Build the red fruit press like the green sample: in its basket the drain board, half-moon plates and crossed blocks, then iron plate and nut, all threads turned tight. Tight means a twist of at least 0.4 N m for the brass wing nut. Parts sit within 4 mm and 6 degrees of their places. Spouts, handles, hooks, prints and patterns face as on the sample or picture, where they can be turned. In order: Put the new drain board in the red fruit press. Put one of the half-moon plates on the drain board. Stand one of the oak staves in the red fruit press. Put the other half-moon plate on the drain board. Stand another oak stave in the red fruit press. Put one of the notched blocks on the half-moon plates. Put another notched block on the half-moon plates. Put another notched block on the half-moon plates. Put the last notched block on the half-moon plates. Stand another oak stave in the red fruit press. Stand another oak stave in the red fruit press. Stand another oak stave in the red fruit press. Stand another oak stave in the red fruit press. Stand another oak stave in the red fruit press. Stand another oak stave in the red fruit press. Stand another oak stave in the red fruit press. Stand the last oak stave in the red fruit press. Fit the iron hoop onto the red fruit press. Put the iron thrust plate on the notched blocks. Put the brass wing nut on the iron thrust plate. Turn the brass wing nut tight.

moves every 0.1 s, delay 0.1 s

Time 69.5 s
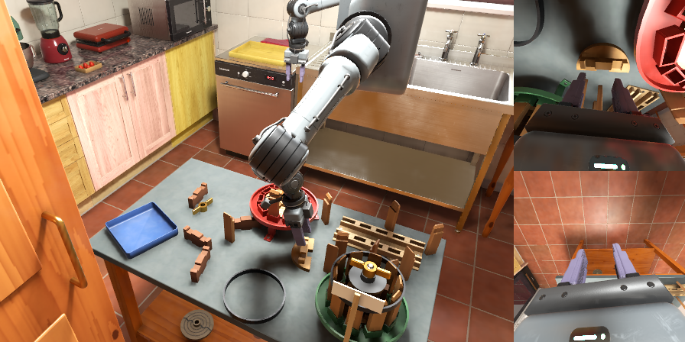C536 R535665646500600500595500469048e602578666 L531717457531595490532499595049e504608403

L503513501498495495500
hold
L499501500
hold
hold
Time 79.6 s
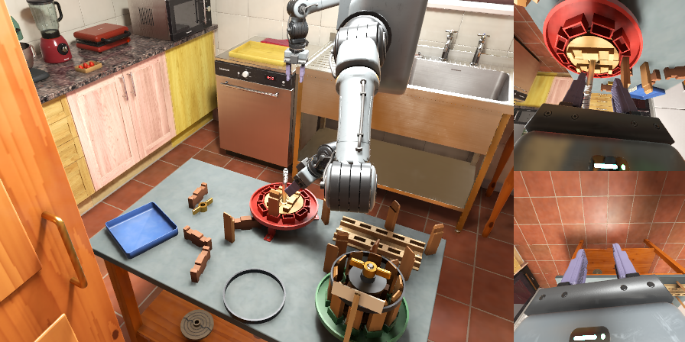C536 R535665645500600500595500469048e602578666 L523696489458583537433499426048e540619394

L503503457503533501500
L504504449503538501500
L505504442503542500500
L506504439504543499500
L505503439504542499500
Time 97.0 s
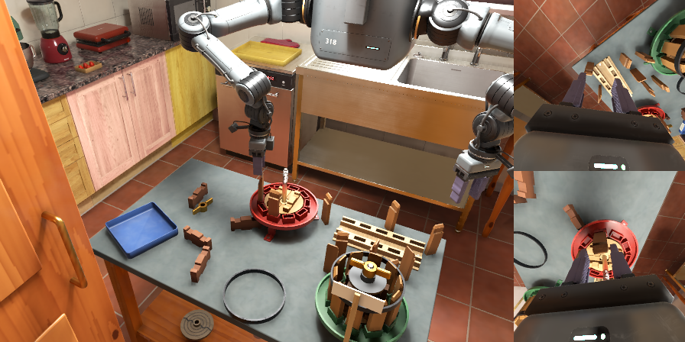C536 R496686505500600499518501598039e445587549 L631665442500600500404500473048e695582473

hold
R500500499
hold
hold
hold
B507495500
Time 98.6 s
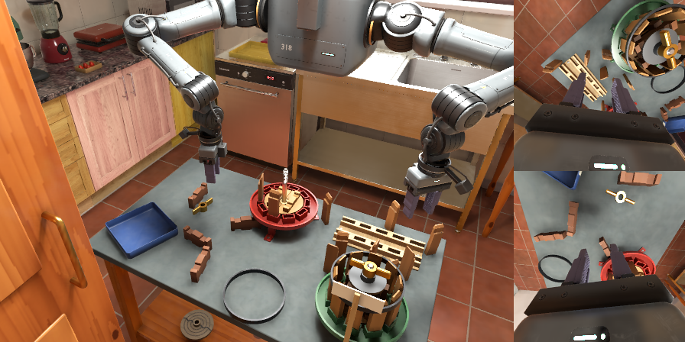C536 R459684489500600500517500599039e409586534 L595665427500600500404500472048e659582459

hold
hold
hold
hold
R500501500500496501497
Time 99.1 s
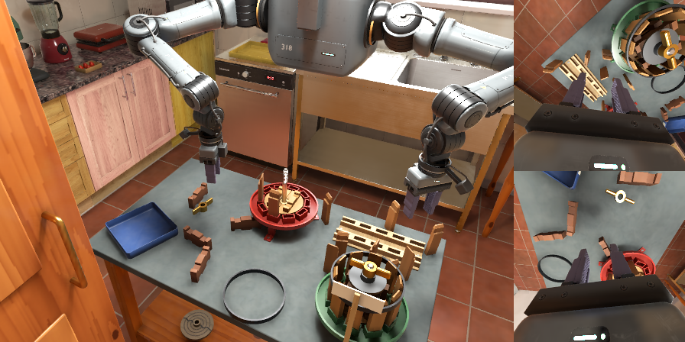C536 R460684490500600500517500598039e409586533 L596665427500600500404500472048e659582459

R500503500500491502500
R499507499500480504500
R499511498500470507500
R500513497499464509500
R500513497497461509500e508500487
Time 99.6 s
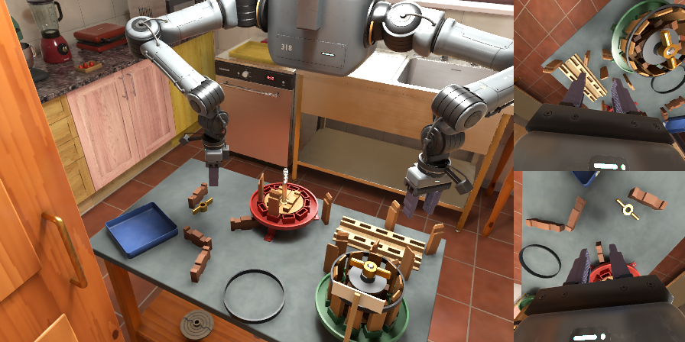C536 R460688489492600499481500598036e411586529 L596665427500600500404500472048e659582459

R499513497496460508500
R500513496495459507500
R502513496493459507500
R502513495492460506500e493501512
R502513495492460504500e488499520
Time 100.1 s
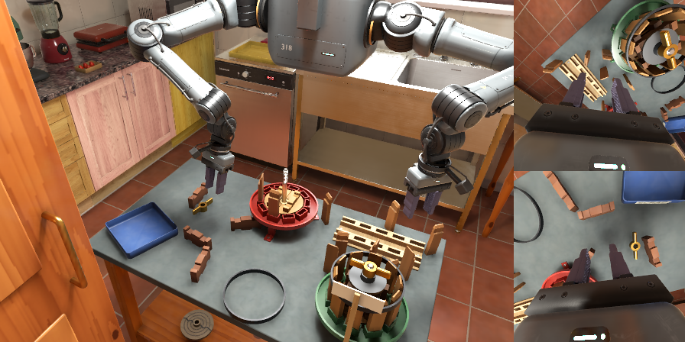C536 R460695487485597479418500558036e413588527 L596665427500600500404500472048e659582459

R503512495491461503500e487498524
R504512496491462501500
R505511496491462500500
R505511497491462499500e490504526
R506512497491460497500e490512533
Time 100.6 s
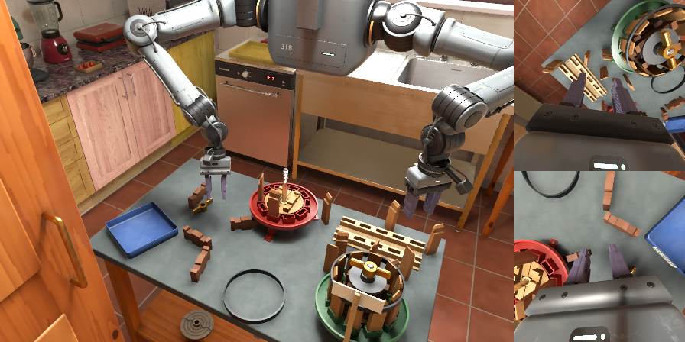C536 R462702485504592460401500489036e407587538 L596665427500600500404500472048e659582459

R507512498491459495500e493520535
R507512499491459494500e497523530
R507512500492459493500e501519515
R506512501493459492500
R506512501494459492500
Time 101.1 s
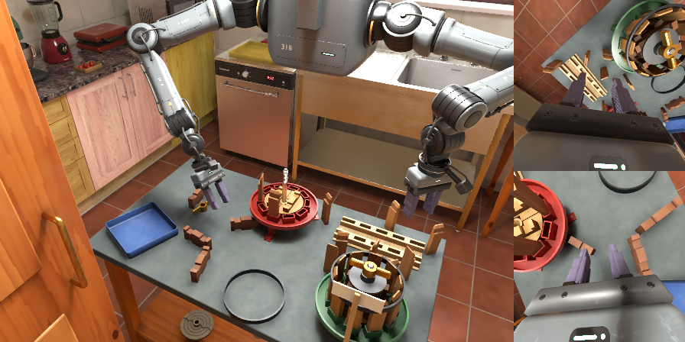C536 R466709484544583465437501423036e405596552 L596665427500600500404500472048e659582459

R506512503496459492500
R505512505498461491500
R504511505499464491500
R503514503500472493500
R502519502500484496500
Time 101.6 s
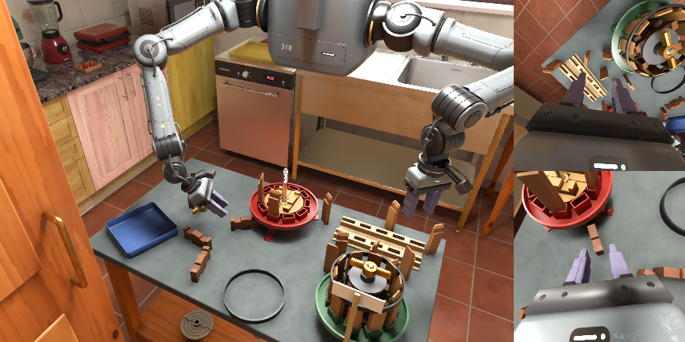C536 R468716486569572502503500400036e413599532 L596665427500600500404500472048e659582459

R501516502500493499500
R500508502
hold
R500500500500500500500
hold
hold
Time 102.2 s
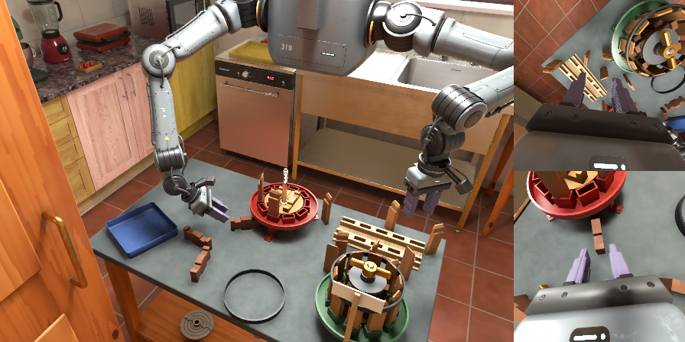C536 R468721486570571509514500401036e420604524 L596665427500600500404500472048e659582459

hold
R501501501
R503503501
R507506501
R510509501501499500500
R512512502
R512513502
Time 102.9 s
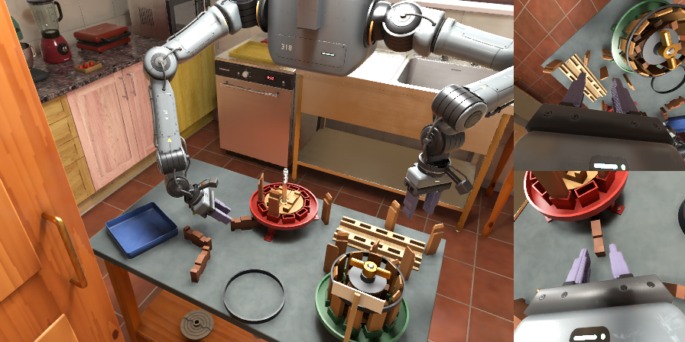C536 R471723487570571510514500401036e422606523 L596665427500600500404500472048e659582459

R511512503
R511510502
R507507501
R504504500500499500500
hold
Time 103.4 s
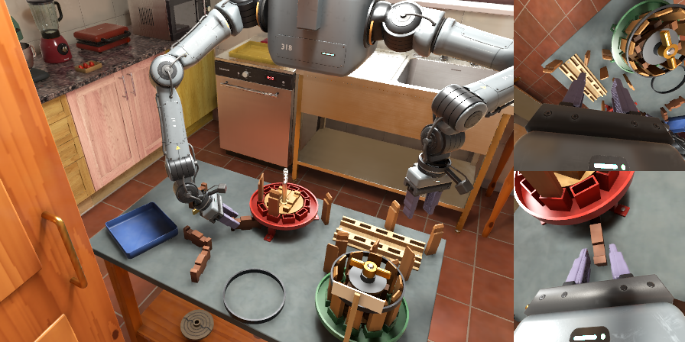C536 R477729488570571511515501401036e426611522 L596665427500600500404500472048e659582459

R501500500
hold
R500500500500500500463
hold
R500500500
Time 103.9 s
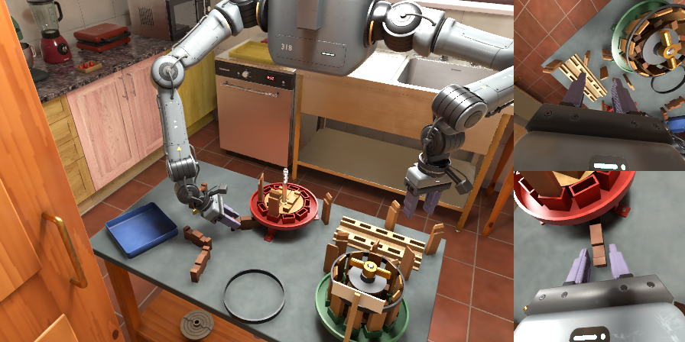C536 R477730488570571511515501401036e426612522 L596665427500600500404500472048e659582459

hold
hold
hold
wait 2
R496500499
R491500497
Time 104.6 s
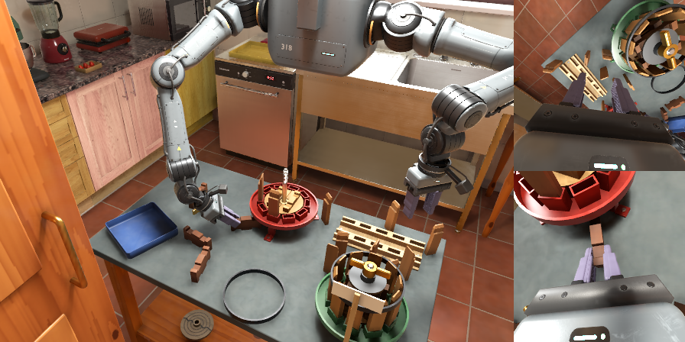C536 R477730488570571511515501401019e426612522 L596665427500600500404500472048e659582459

R482499493
R477499491
R481499492
R489498496
R496494498
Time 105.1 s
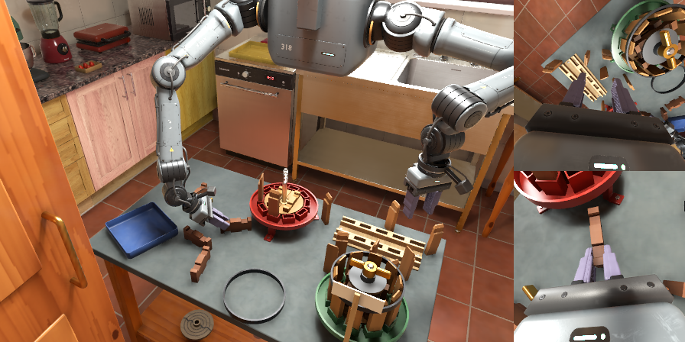C536 R468729484570571511515501401019e427612521 L596665427500600500404500472048e659582459

R498486499
R500470500
R500454500
R499445499
R500443500
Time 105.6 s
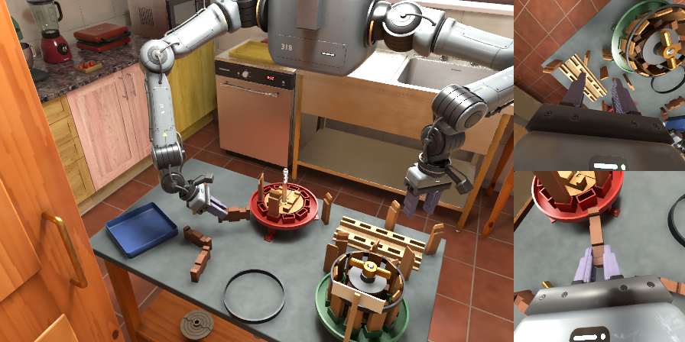C536 R467714484569571511515500401019e420601523 L595665427500600500404500472048e659582459

R501445501
R504449503500502499500
R515456509500506499500
R527462516501510499500e481487537
R537465521501513499500e482496544
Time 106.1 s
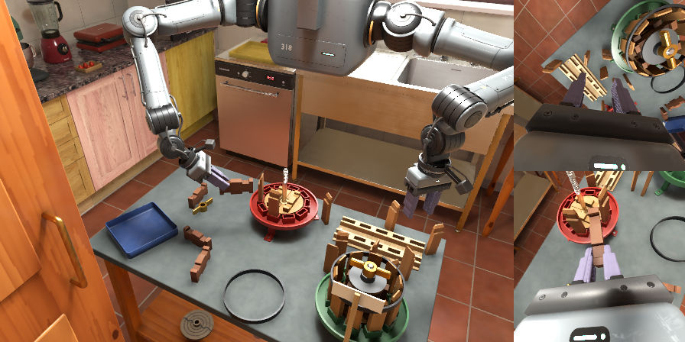C536 R472686487570571506509500400019e409580533 L595665427500600500404500472048e659582459

R543465524500516500500e484499545
R546469527500517500500e489502538
R548476528500518499500e493505530
R551486529500519499500e497520525
R551496530500519499500e501532518
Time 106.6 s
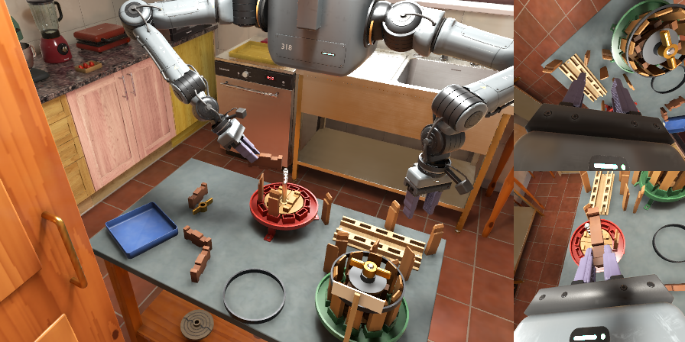C536 R496670500568571484477500403019e401580554 L595665427500600500404500472048e659582459

R544502527500517499500
R533508520500513499500
R519518512500507500500
R507527504500503500500
R500532500
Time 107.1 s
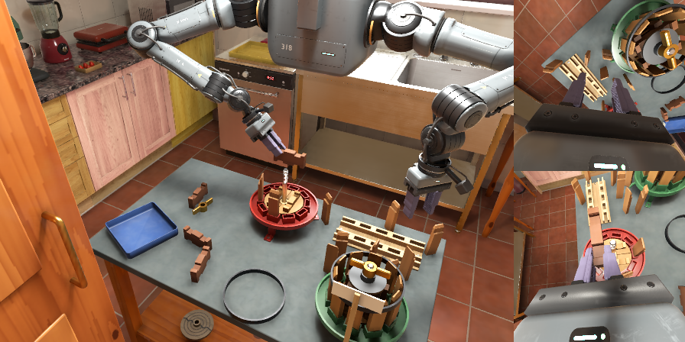C536 R514676511563571469455501411019e403596558 L596665427500600500404500472048e659582459

R500534501
R500535501e507517494
R500534500
R499533499
R500530500
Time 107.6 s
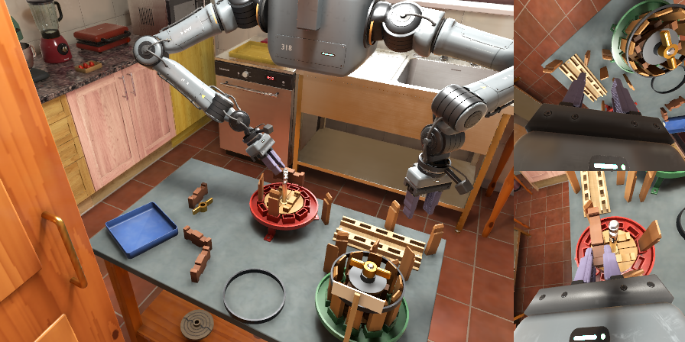C536 R514694511564571469455501411019e407606556 L596665427500600500404500472048e659582459

R500521500
R500511500
R499505500
hold
hold
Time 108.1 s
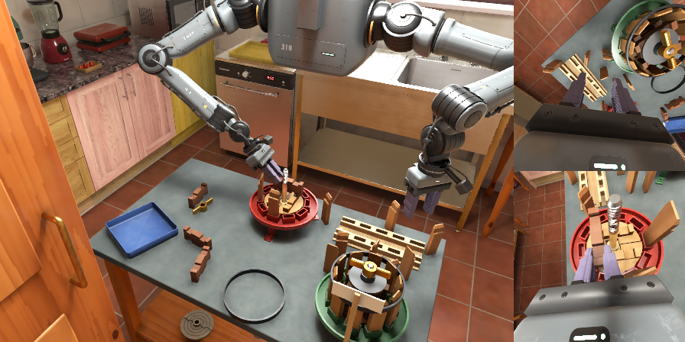C536 R514703511563571469455501411019e410612555 L596665427500600500404500472048e659582459

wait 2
R500501500
R500503500
R500504500
R500504500
R500505500
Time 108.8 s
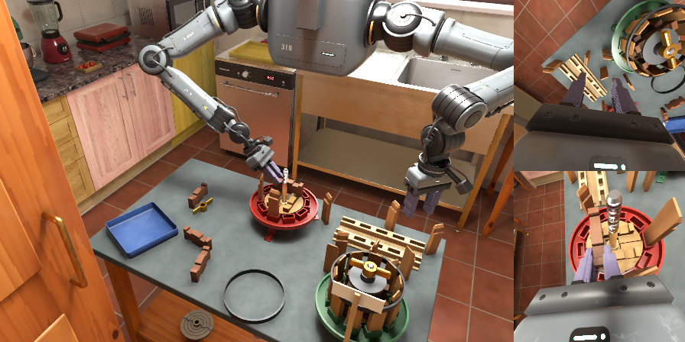C536 R514704511563571469455501411019e410612555 L596665427500600500404500472048e659582459

R500505500
R500505500
R500505500
R500505500
R500505500
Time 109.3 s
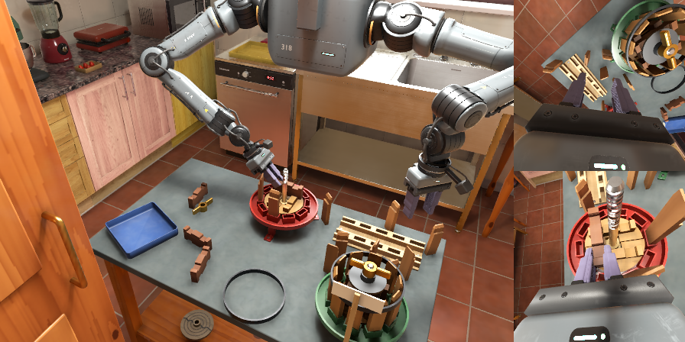C536 R514707511564571469455501411019e411614554 L596665427500600500404500472048e659582459

R500505500
R500505500
R500504500
hold
hold
R500500500500500500500
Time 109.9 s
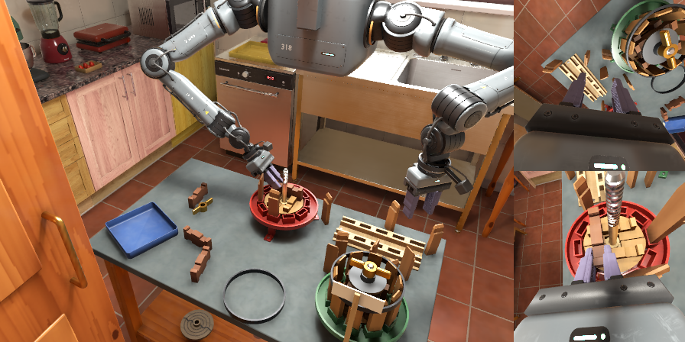C536 R514708511564570468455501411019e412615554 L596665427500600500404500472048e659582459

hold
hold
hold
R500500500500500500511
hold
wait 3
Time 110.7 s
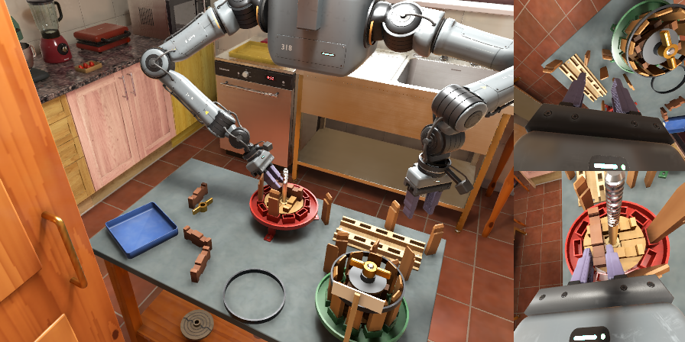C536 R514708511564570468455501411030e412615554 L596665427500600500404500472048e659582459

hold
R500498500
R500491500
R499482501500500501500
R494471504501500503500
R485470510503500506500
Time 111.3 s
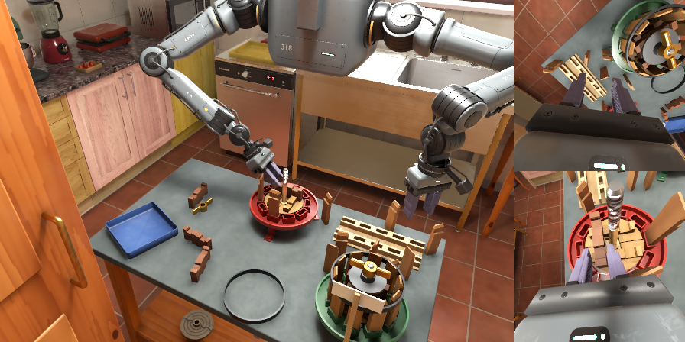C536 R514705511563571468455501411030e411613555 L596665427500600500404500472048e659582459

R470487519506499512500e488479520
R458505527509498517500e490482521
R451513531510498520500e492484518
R447516531510499521500e495489518
R446517530510499521500
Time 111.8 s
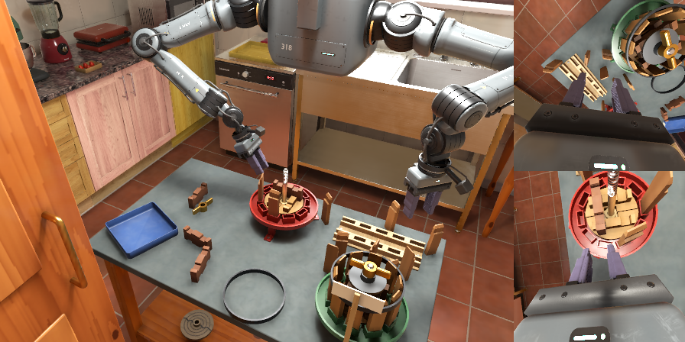C536 R496700522544587479456501410030e404602565 L596665427500600500404500472048e659582459

R444516523510498522519
R441515509510498522500
R440515498510499522500
R438514492510499523500
R439513489510498522500
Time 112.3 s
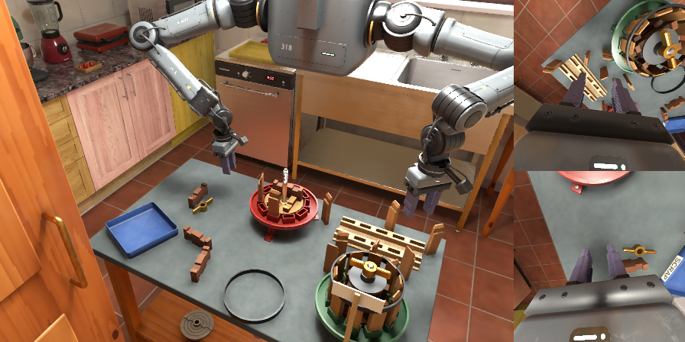C536 R466708532507600497458500409030e403598563 L596665427500600500404500472048e659582459

R443512489509498521500e509503461
R452514491508499518500e509505466
R469519494505499512500e510510476
R485519497503499506500
R495511499501500503500
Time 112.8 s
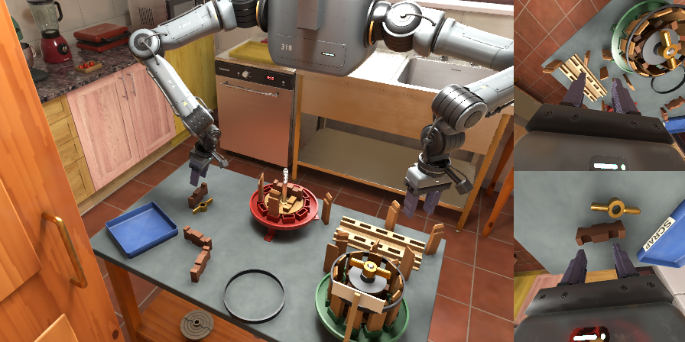C536 R439716527474596511461500408049e407600547 L595665427500600500404500472048e659582459

hold
hold
hold
R500501500
hold
hold
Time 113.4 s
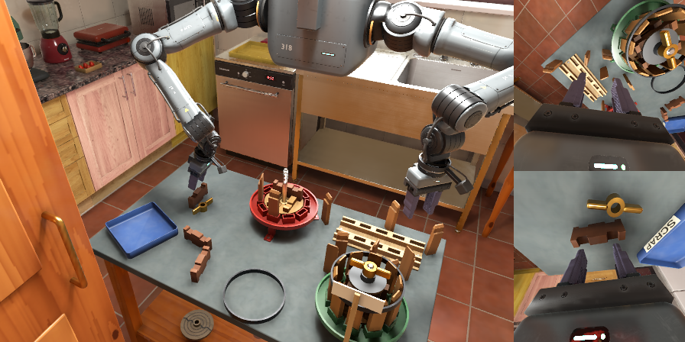C536 R437718527471595512461500408049e409602545 L596665427500600500404500472048e659582459

hold
R500503500
R500507500
R500513500500500499500
R500518500
R500515500
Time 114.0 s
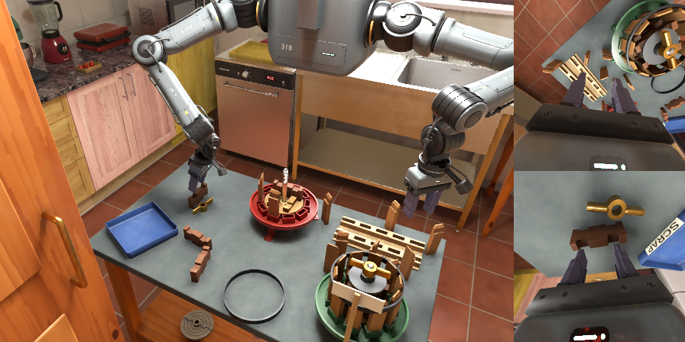C536 R437722527472595512461500408049e409604545 L596665427500600500404500472048e659582459

R500509500500501500500
R499504500
hold
hold
R500500500500500500460
R500500500500500500460
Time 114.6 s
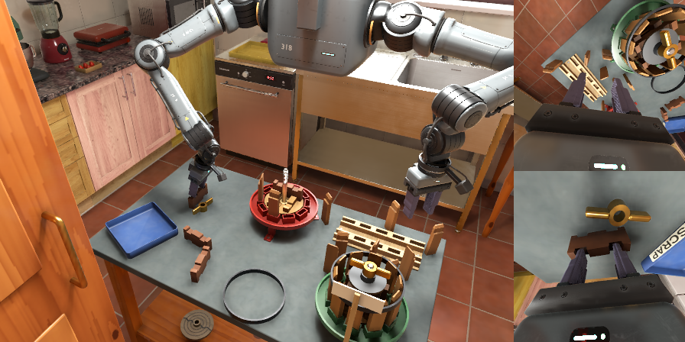C536 R437726527472595512460500408049e411606544 L596665427500600500404500472048e659582459

R500500500500500500460
hold
hold
R500500500500500500460
R500500500500500500490
R500500500500500500490
R500500500500500500490
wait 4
R503483499500501500500
